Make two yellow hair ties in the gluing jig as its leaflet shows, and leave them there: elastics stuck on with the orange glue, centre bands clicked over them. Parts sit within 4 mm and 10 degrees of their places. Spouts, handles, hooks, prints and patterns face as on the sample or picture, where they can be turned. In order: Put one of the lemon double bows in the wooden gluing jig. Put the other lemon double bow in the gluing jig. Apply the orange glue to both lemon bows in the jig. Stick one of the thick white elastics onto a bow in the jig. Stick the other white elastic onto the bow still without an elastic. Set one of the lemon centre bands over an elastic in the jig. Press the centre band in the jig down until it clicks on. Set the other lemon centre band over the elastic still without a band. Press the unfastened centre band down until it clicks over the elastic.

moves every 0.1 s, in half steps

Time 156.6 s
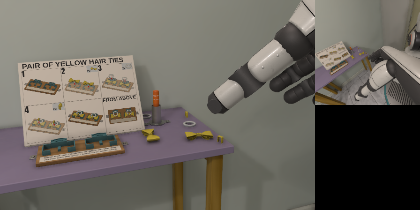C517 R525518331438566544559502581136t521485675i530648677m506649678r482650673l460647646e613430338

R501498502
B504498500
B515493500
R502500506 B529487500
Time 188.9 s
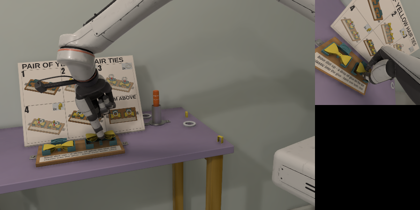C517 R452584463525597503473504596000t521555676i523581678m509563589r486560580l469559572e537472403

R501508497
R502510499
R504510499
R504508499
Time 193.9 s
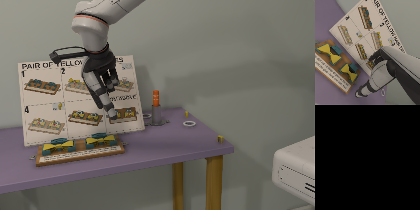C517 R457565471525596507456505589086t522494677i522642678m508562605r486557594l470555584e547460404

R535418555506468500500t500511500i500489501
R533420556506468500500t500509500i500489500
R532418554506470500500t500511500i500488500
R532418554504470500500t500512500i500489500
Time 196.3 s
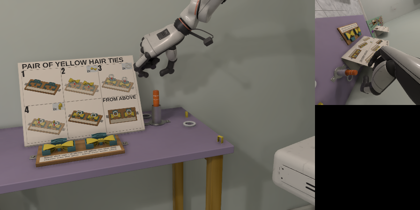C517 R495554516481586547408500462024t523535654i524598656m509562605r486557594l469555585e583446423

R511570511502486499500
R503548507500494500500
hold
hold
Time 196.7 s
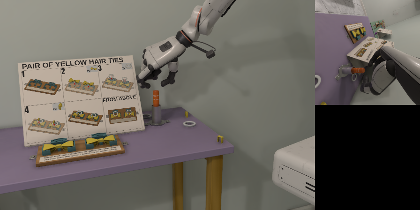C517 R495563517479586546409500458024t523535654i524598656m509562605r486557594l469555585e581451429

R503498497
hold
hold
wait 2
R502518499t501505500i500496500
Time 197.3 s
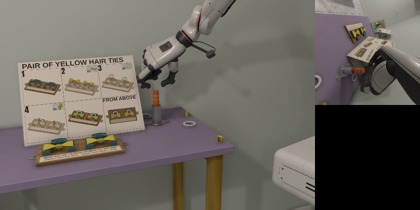C517 R495563517479586546409501458024t523535654i524598656m509562605r486557594l469555585e581450429

R504538499
R504544499t501505500i501496500
R502532499i500496500
R502516499i500496500
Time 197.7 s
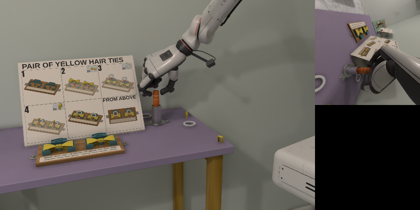C517 R495571517479586546409501458016t524540654i524593656m509562605r486557594l469555585e579453432

R502504499t500501500i500496500
Rt500502500i501495500
Rt500503500
Rt500503500i501495500
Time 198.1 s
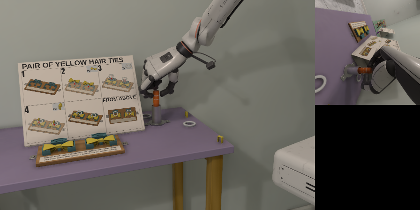C517 R496572517479586546409501458011t525543654i525588656m509562605r486557594l469555585e579454432

Rt500503500i500495500
Rt500503500
Rt500499500i499500500
Rt500502498i500497498m500500498r500500498l501500499
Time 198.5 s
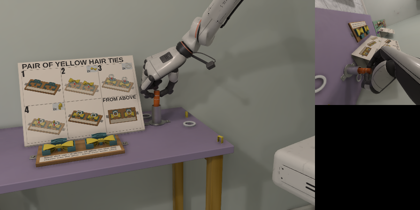C517 R495572517479586546409501458008t524544655i525585657m509562605r486557594l469555585e579454432

Rt500506497i501494496m500499495r500500496l501501496
Rt501508497i502492496r500500496
Ri501493497m500500495r500500496l501501496
R502492499t501508498i501492498m500500495r500500496l501501496
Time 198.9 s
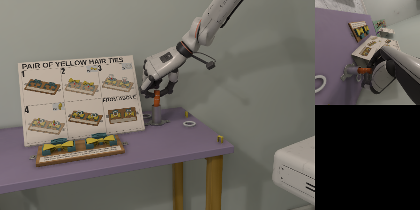C517 R495572517479586546409501458006t524546653i526584655m509561600r486557590l470556581e579454432

R502468499r500501496
R501440497t501509498m500500496r500501496l500501497
R501420497i502492496m500500496r500501496l500501497
R499420496
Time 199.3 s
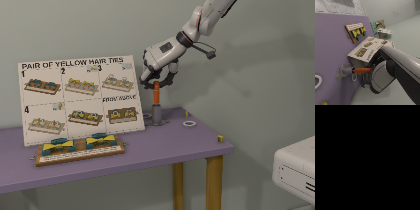C517 R495561517479586546409500458005t525546654i525584657m509561594r486558584l470558576e582450428

R483426485t501508497i502491496m500501496r500501496l500501497
R463436467500498500500
R442454450500496500500
R426472437500496500500m500502498r499502498l500501499
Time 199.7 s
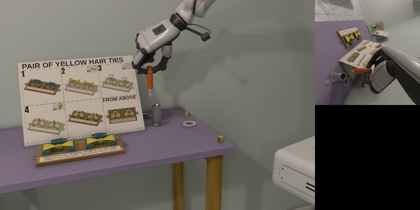C517 R488548511478586546410500457006t525546654i526584657m509562590r486559581l469559573e582446422

R422484432500496500500
R422484434500496500500
R422484434
R422490432501496502500
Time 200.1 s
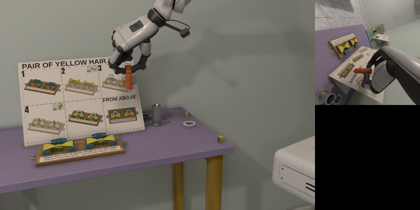C517 R472545498478586545411501455007t525546654i526584657m509564589r486560580l469560573e576445416

R422496432501494502500
R422502434
R422510434499496503500
R425516435499494503500
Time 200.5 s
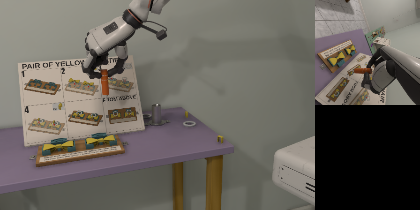C517 R452546482477586545412501452007t525546654i526584657m509564589r486560580l469560573e569447413

R426522437
R423526436501496502500
R423530436501496502500
R426530439499496503500
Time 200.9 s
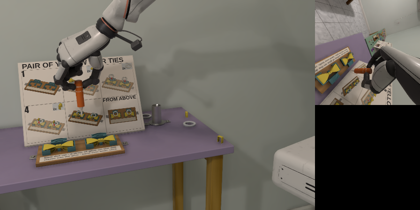C517 R435551468476586544414501450007t525546654i526584657m509564589r486560580l469560573e559453411

R428534438499494503500
R436536446
R458546465
R484550487501498504500
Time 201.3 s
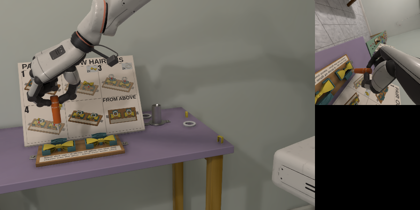C517 R421560457475587543415501448007t525546654i526584657m509564589r486560580l469560573e549460409

R499534498
hold
hold
hold
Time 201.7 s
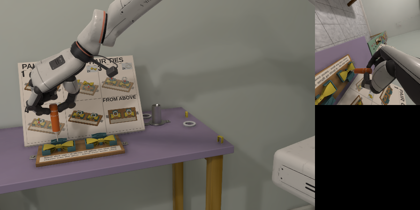C517 R420565456473586543415500447007t525546654i526584657m509564589r486560580l469560573e548462409

hold
hold
hold
R502498499499500498500
R499500498498500494500
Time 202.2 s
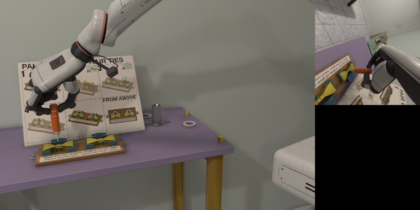C517 R420565457474586543415501447007t525546654i526584657m509564589r486560580l469560573e548462410

R499504498497500493500
R502506499
R504508500
R504508500
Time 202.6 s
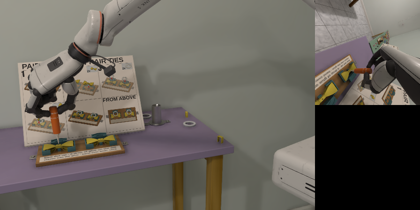C517 R420567456477588542415503447007t525546654i526584657m509564589r486560580l469560573e546464410

R502508499
R502504499
R504498499
hold
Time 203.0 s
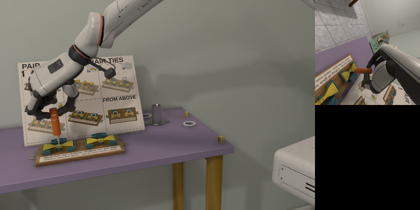C517 R420568456477588542415503447007t524546654i526584657m509564589r486560580l469560573e546464410

hold
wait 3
R512474502
R528452506
R560458517501500502500
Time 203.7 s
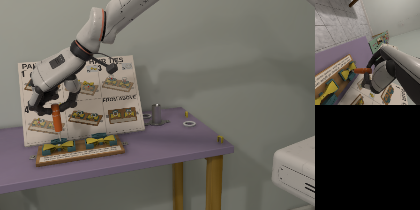C517 R423563457476588542415503447007t524546654i526584657m509564589r486560580l469560573e549461410

R589486525
R605498532501500502500
R602500529
R584516523
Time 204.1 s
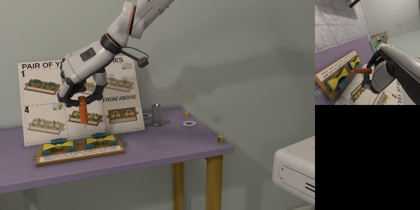C517 R443561463474587543415501447007t524546654i526584657m509564589r486560580l469560573e561451410

R560528517
R533522508
hold
R504500499
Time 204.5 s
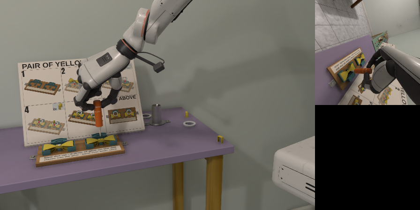C517 R450565465475587542415501447007t524546654i526584657m509564589r486560580l469560573e564449411

hold
hold
hold
hold
hold
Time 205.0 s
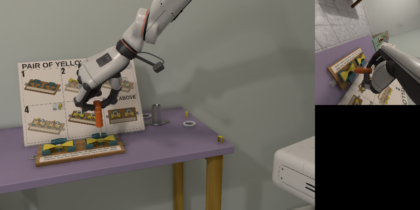C517 R450566465475587543415502447007t524546654i526584657m509564589r486560580l469560573e564449411

hold
R502500499
R502504499
R502508499
R504508500
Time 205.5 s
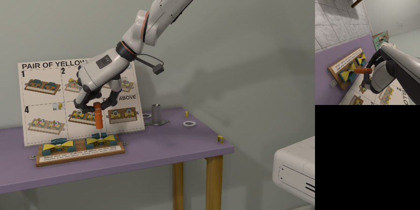C517 R450567465476587543415502447007t524546654i526584657m509564589r486560580l469560573e563450411

R504508500
R502506499
R502496499
R504496499
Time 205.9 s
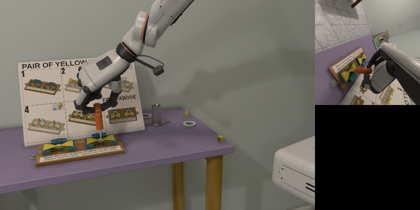C517 R450568465476587543415502447006t524546654i526584657m509564589r486560580l469560573e563450412

hold
hold
Rt502507498i501491495r500501499
hold
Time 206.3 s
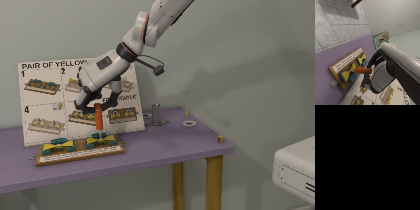C517 R450568465476587543415502447007t525546654i526584657m509564589r486561579l469560573e563450411

R502494499
R502472499
R505446502
R521436522501502502500
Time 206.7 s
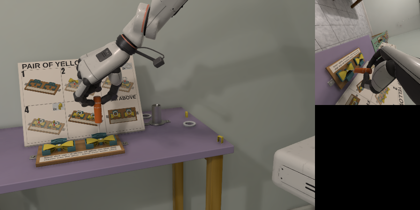C517 R451560466475587543415502447007t525546655i525583656m509564589r486561579l469560572e565448410

R541442544500504500500
R557450562
R565456571500504500500
R568464574500506500500
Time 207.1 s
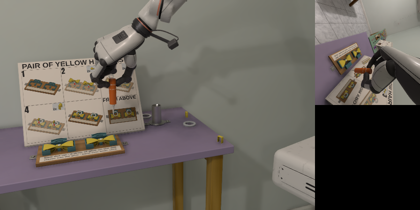C517 R463550480476587544414501449007t525546655i525583656m509564589r486561579l469560572e573444411

R569468576499506498500
R568478579499506498500
R568486579500506500500
R570496580500508500500
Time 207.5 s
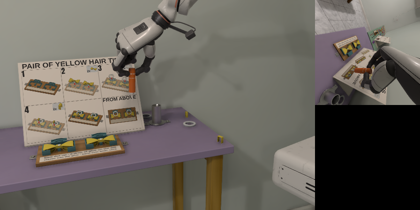C517 R477546497478587544412501453007t525546655i525583656m509564589r486561579l469560572e579444415

R572502579
R570508580501506497500
R567512577501506497500
R550528556500506500500
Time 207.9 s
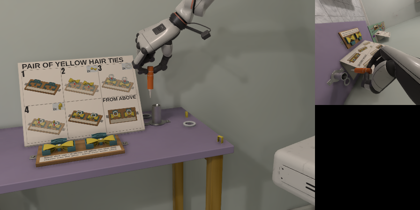C517 R492549514480587545410501457007t525546655i525583656m509564589r486561579l469560572e582446422

R533544534
R517556515
R508560503
R504560499
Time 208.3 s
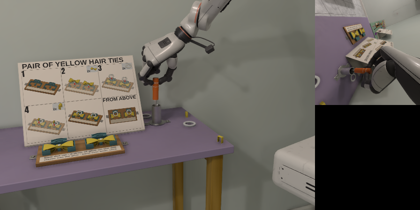C517 R495560517480587545409501458007t525546655i525583656m509564589r486561579l469560572e581450428

R502558499
R502546499502500499500
R501534497
R501518497
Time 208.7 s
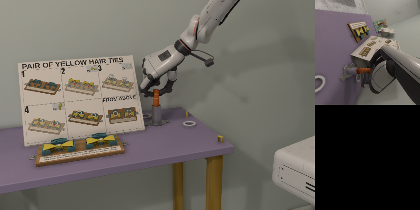C517 R495571517481587545409502458007t525546655i525583656m509564589r486561579l469560572e579454432

hold
hold
hold
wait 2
R499498498
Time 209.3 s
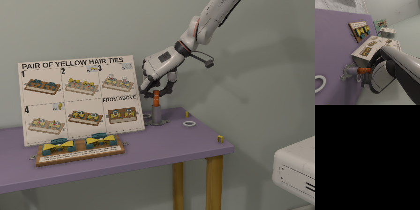C517 R495572517481587545409502458007t525546654i525583656m509564589r486561579l469560572e579454432

hold
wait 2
Rt500504499i501495498
Rt500501500i500499500
Rt500499500i500501500
